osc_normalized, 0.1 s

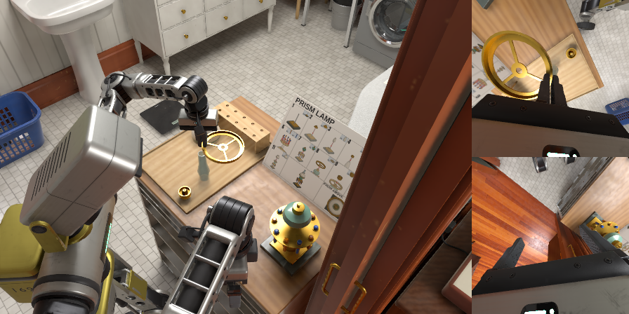R 389 -109 399, 0 0 -100, 0 100 0, 110. L 316 387 267, 5 -1 -100, -99 14 -5, 5. Base. Camera 378 -453 1151, 3 66 -75, 100 -5 0

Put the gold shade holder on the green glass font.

[0.000, 0.000, 0.000, 0.000, 0.000, 0.000, -1.00, 0.115, -0.136, 0.029, 0.000, -0.008, 0.000, 1.00, 0.000, 0.000, 0.000]
